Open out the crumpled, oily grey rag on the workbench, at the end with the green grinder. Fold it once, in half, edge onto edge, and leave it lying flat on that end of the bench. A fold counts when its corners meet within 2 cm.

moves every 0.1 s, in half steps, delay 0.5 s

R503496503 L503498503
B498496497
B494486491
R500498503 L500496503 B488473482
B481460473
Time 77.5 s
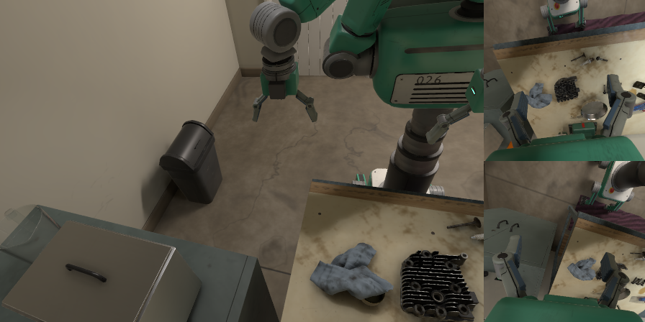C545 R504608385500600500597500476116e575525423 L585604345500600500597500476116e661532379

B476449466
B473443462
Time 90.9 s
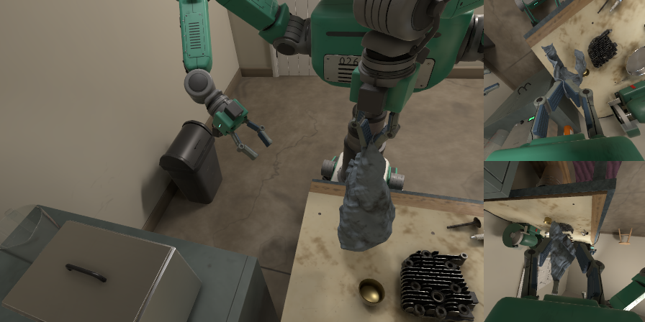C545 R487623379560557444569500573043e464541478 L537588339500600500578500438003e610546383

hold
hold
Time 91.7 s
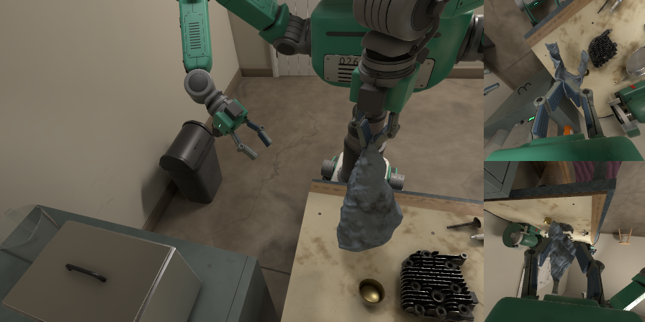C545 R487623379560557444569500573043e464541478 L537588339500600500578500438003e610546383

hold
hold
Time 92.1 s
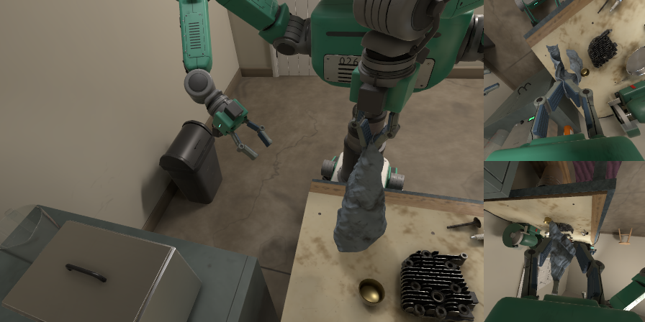C545 R487623379560557444569500573043e464541478 L537588339500600500578500438003e610546383

hold
hold
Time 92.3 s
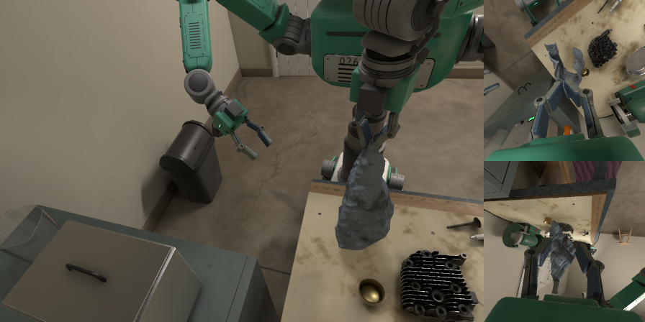C545 R487623379560557444569500573043e464541478 L537588339500600500578500438003e610546383

hold
hold
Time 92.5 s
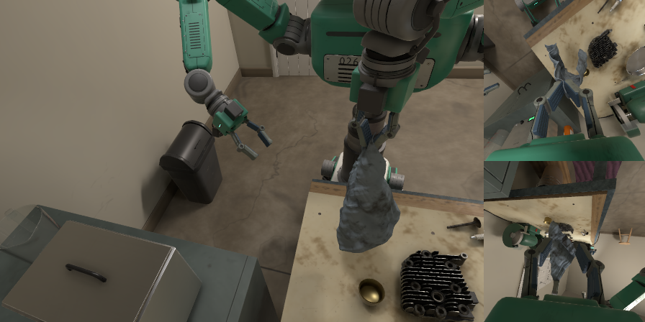C545 R487623379560557444569500573043e464541478 L537588339500600500578500438003e610546383

hold
hold
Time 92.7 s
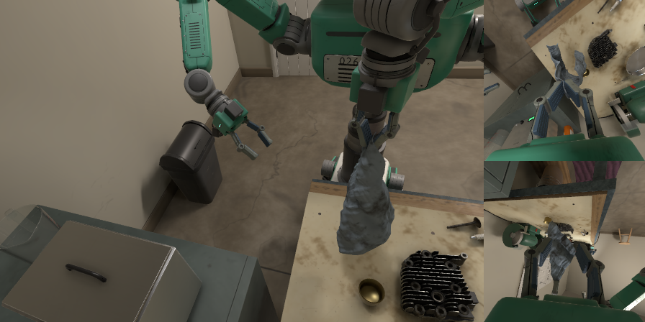C545 R487623379560557444569500573043e464541478 L537588339500600500578500438003e610546383

hold
hold
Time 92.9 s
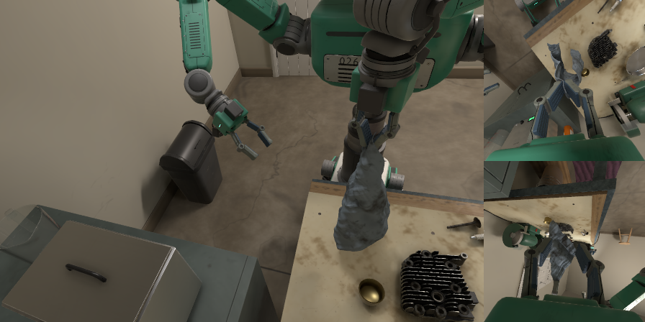C545 R487623379560557444569500573043e464541478 L537588339500600500578500438003e610546383

hold
hold
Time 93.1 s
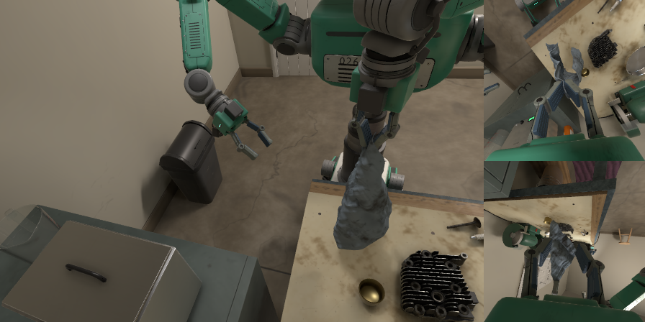C545 R487623379560557444569500573043e464541478 L537588339500600500578500438003e610546383

hold
hold
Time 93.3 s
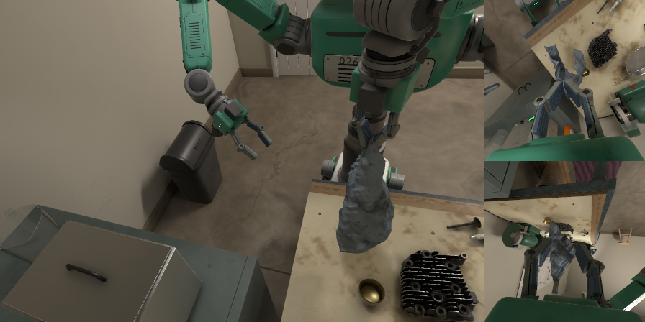C545 R487623379560557444569500573043e464541478 L537588339500600500578500438003e610546383

hold
hold
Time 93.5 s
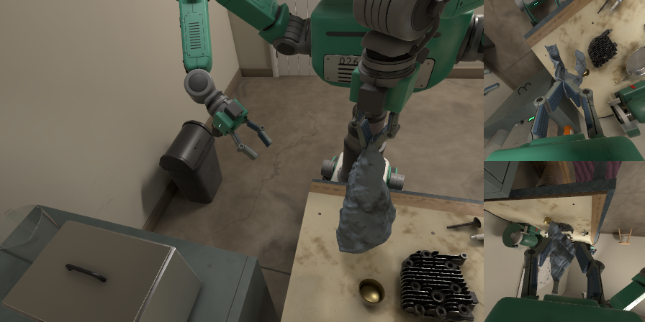C545 R487623379560557444569500573043e464541478 L537588339500600500578500438003e610546383

hold
hold
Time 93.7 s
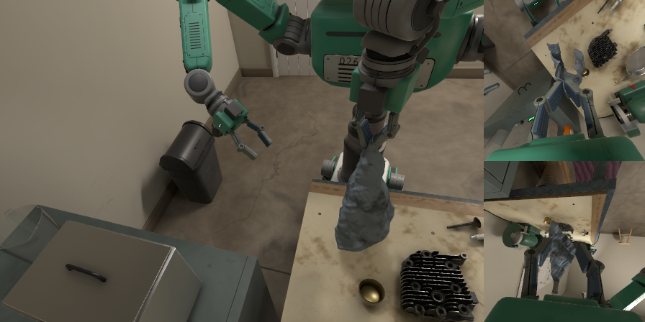C545 R487623379560557444569500573043e464541478 L537588339500600500578500438003e610546383

hold
hold
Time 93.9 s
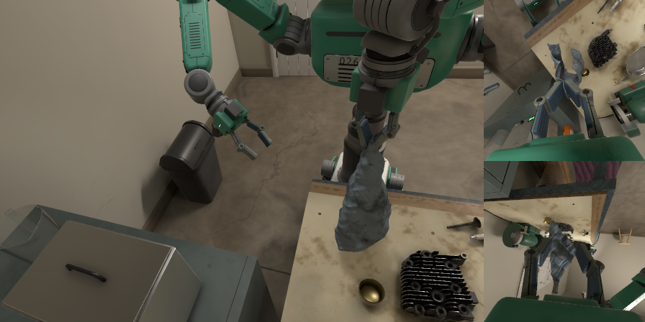C545 R487623379560557444569500573043e464541478 L537588339500600500578500438003e610546383

hold
hold
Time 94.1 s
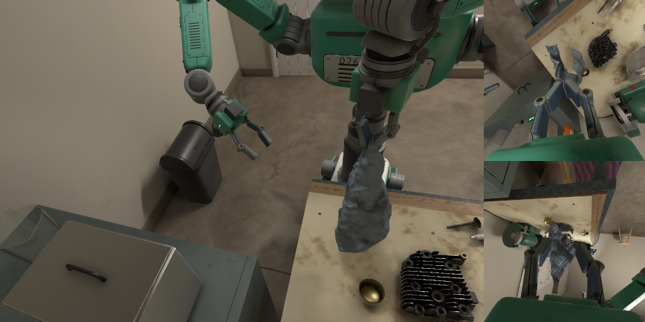C545 R487623379560557444569500573043e464541478 L537588339500600500578500438003e610546383

hold
hold
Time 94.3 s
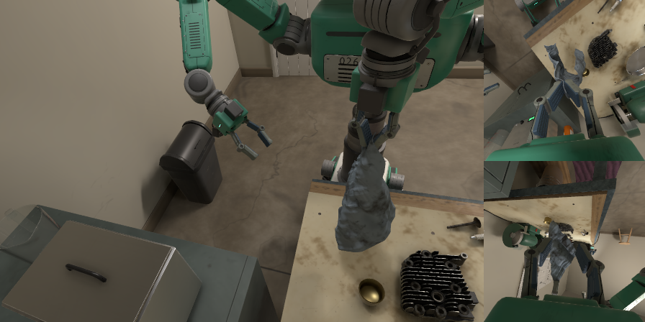C545 R487623379560557444569500573043e464541478 L537588339500600500578500438003e610546383

hold
hold
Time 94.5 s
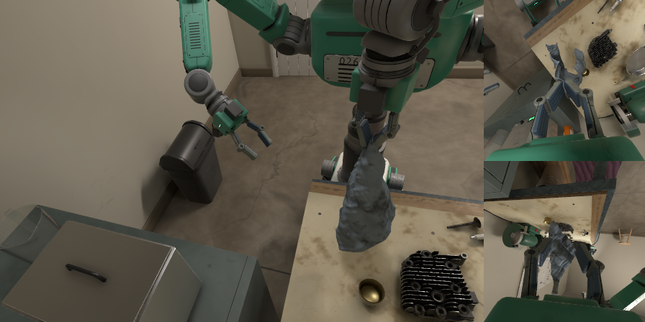C545 R487623379560557444569500573043e464541478 L537588339500600500578500438003e610546383

hold
hold
